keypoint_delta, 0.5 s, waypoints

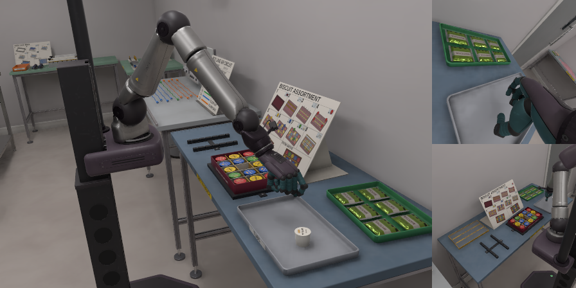R 158 536 1024, 1 100 1, 78 0 -62, 27, tips 16 17 107, 16 76 107, 6 43 74, -10 40 66, -22 39 60. Base. Camera 1460, -3 34 94, 100 7 0

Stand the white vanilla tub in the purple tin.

R521511366494500497503499495t500500500i500500500m500500500r500500500l500500500 B500500500
